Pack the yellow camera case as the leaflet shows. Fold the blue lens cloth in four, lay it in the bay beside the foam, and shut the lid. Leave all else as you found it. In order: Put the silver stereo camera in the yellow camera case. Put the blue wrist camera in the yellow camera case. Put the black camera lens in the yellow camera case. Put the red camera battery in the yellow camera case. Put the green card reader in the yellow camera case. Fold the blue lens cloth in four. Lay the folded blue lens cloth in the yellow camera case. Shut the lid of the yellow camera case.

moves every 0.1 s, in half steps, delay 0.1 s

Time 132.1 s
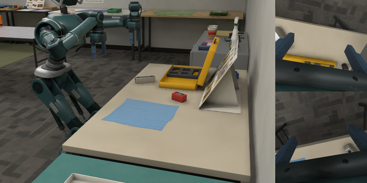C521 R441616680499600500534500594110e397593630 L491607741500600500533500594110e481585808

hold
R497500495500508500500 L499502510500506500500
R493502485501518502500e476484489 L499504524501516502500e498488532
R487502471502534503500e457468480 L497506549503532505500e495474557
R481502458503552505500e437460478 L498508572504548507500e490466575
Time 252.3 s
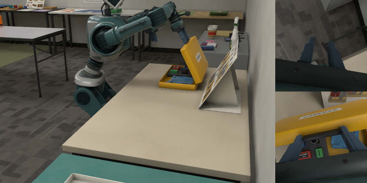C521 R567602702546588486470500405080e522557638 L528624834530593522560499420028e448604850

R425574518505500516500
R431582516505500516500e512528505
R439588513505500516500
R447594511503500516500
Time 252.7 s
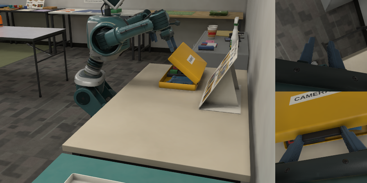C521 R550617708536593490471501404080e524562639 L528624834530593522560499420028e448604850

R460598508503500516500
R470598504505500514500
R482586501503500512500
R492572500503500510500
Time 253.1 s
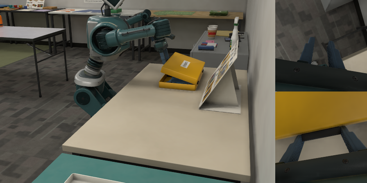C521 R539636711526596492470500405080e528572641 L528624834530593522560499420028e448604850

R498554498502500508500
R502538496502500506500
R504520496
hold
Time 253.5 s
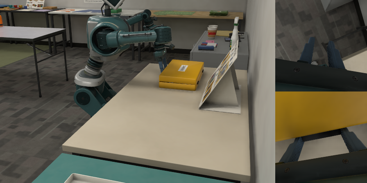C521 R537649711520598494470500405080e529580641 L528624834530593522560499420028e449604850

hold
R504504496500500500524
hold
hold
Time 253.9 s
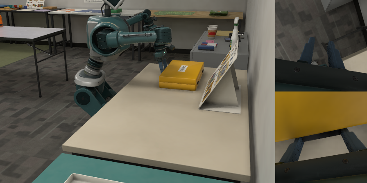C521 R537649711519598494470500405083e529580641 L528624834530593522560499420028e449604850

hold
hold
hold
R504496500
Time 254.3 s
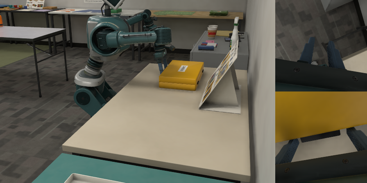C521 R537650711519598494470500405104e529581641 L528624834530593522560500420028e449604850

R500484500
R494466500
R484444495
R481430483500498502500e487456477
